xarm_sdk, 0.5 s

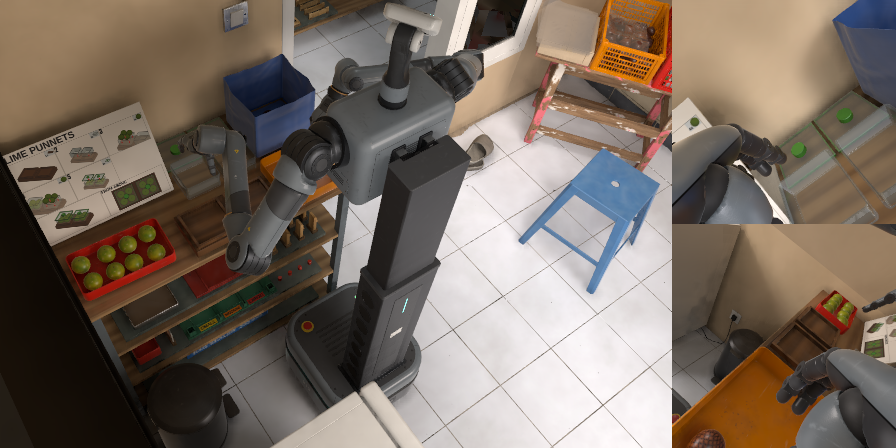R 364 -63 156, -6 -5 -100, -13 99 -4, 64, tips 17 7 124, 27 87 125, 6 87 125, -13 40 66. L 464 317 189, 0 -1 -100, -100 -2 0, 96, tips 17 13 122, 29 -106 123, 6 -107 125, -18 -107 121. Base. Camera -754 814 1726, 43 -37 -82, -57 -82 7
right.set_servo_cartesian([364.1, -63.5, 156.1, -177.8, -3.7, -172.5])
right.set_gripper_position(564)
right.move_thumb(16.9, 6.6, 123.6)
right.move_index(27.2, 86.5, 124.8)
right.move_middle(5.6, 87.1, 124.8)
right.move_ring(-13.1, 40.3, 66.5)
left.set_servo_cartesian([463.6, 317.2, 189.2, -179.8, -0.6, -88.7])
left.set_gripper_position(850)
left.move_thumb(16.9, 12.7, 121.9)
left.move_index(29.1, -106.0, 123.5)
left.move_middle(5.6, -107.0, 124.6)
left.move_ring(-18.0, -107.0, 121.0)
base.move(0.0, 0.0, 0.0)

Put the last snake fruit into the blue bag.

right.set_servo_cartesian([341.4, -72.5, 90.9, -179.5, -0.8, -159.0])
right.set_gripper_position(566)
right.move_thumb(17.0, 6.8, 123.6)
right.move_index(26.8, 86.2, 124.8)
right.move_middle(5.6, 86.7, 124.8)
right.move_ring(-13.2, 40.3, 66.6)
left.set_servo_cartesian([463.8, 317.4, 189.0, -179.8, -0.6, -88.7])
left.move_thumb(16.8, 12.6, 122.0)
left.move_middle(5.6, -106.9, 124.6)
